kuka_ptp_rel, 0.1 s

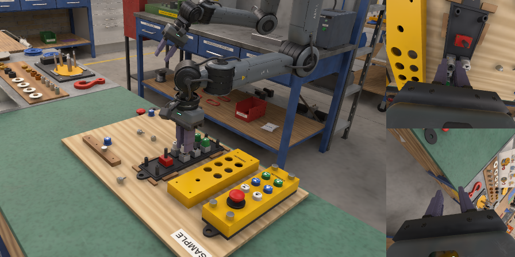R joints 1 15 -21 109 -26 -69 121, 489 -117 184, 52 15 -84, 77 35 53, 38. L joints -8 -7 36 102 -29 -92 -140, 324 402 77, 0 0 -100, 75 -66 0, 20. Torso joints 652. Base. Camera 239 1216 565, 7 -88 -47, -99 -10 5

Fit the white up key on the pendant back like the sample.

L: PTP_REL {A1 -0.05, A2 0.11, A3 -0.17, A4 -0.18, A5 0.05, A6 0.17, A7 0.14}
L: GRIP(0.5)
